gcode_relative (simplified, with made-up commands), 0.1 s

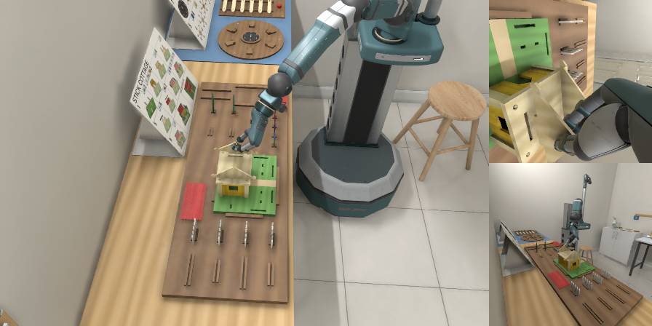R 638 -558 170, -4 -71 -70, 98 10 -15, 0, tips 15 39 125, 21 54 125, 3 52 125. Base. Camera 1631 -481 1258, -65 -3 -76, -6 100 1

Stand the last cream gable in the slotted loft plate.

G91 G1 X0.0 Y0.0 Z-2.1
